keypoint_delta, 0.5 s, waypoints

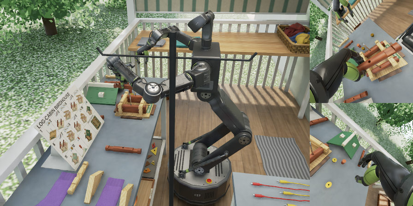R -109 708 1707, -2 100 -1, -99 -2 14, 36, tips 15 21 124, 24 73 125, 6 72 125, -10 40 66, -21 39 60. L -214 732 1392, -2 100 -8, -16 -8 -98, 18, tips 15 -31 123, 23 -64 125, 7 -64 125, -10 -43 56, -22 -41 51. Base. Camera 942, -1 53 85, 100 3 0

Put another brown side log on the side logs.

R500500500495501501504501500t500500500i500501500m500501500r500500499l500500500 L500566504502500508496498479t504471488i498516494m499515493r500500500l500500500 B500500500
